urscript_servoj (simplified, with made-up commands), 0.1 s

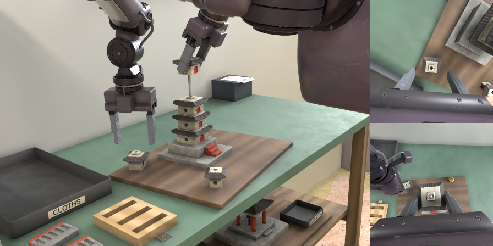R joints 117 22 -106 109 -67 -7 161, 523 -7 1066, 48 13 -87, 28 -96 0, 58. L joints 101 23 -119 77 -68 15 92, 561 145 909, 0 -1 -100, -80 -60 1, 74. Torso joints 745. Base. Camera -252 654 1249, 74 -60 -31, -64 -76 -5
right: servoj([2.0485, 0.3835, -1.8549, 1.9021, -1.1635, -0.1151, 2.8155])
right: rq_move(121)
left: servoj([1.7605, 0.4001, -2.0683, 1.3522, -1.1837, 0.2615, 1.6068])
left: rq_move(82)
set_torso([0.745])
set_base([0.000, 0.000, 0.0000])

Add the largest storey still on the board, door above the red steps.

right: servoj([2.0008, 0.3761, -1.8959, 1.9082, -1.1193, -0.1794, 2.8158])
right: rq_move(135)
left: servoj([1.7615, 0.4006, -2.0680, 1.3535, -1.1846, 0.2617, 1.6071])
set_torso([0.744])
set_base([0.000, 0.000, -0.0001])
